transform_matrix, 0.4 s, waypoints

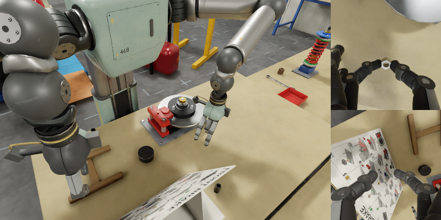R 413 -358 311, 0 -1 -100, -91 42 0, 28, tips 0 -24 144, 23 103 129, 0 22 146, -23 102 129. L 413 140 113, 1 2 -100, -17 99 1, 11, tips 0 16 144, 23 -78 145, 0 -13 146, -23 -78 145. Base. Camera 686 -373 707, -54 50 -67, 67 74 1
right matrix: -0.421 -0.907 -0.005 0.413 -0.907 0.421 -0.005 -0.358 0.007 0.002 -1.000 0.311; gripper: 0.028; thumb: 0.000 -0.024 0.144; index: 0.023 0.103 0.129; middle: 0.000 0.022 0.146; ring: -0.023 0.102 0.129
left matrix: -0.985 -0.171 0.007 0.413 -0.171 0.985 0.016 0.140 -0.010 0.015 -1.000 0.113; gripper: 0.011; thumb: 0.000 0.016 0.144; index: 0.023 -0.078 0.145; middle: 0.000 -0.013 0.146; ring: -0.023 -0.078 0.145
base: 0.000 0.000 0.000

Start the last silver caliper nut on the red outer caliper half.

right matrix: -0.421 -0.907 -0.004 0.413 -0.907 0.421 -0.005 -0.358 0.006 0.002 -1.000 0.311; thumb: 0.000 -0.025 0.145; middle: 0.000 0.021 0.146; ring: -0.023 0.103 0.129
left matrix: -0.978 -0.206 0.006 0.333 -0.206 0.978 0.016 0.063 -0.009 0.014 -1.000 0.136; gripper: 0.000; thumb: 0.000 0.004 0.139; middle: 0.000 0.005 0.138
